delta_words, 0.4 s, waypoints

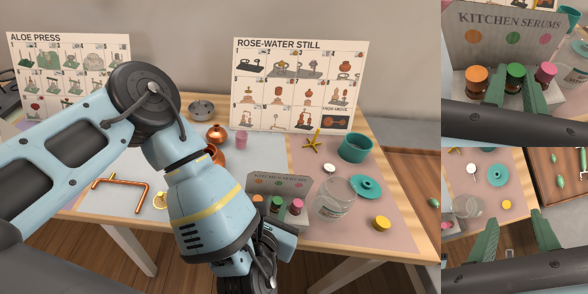R 427 226 177, 9 91 41, 98 1 -22, 43. L 129 454 253, 43 35 83, 89 -1 -45, 21. Base. Head 18 46. Camera 1321, 0 72 69, 100 0 0

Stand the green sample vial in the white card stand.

R right 0 L open 10 B500500500 E499500
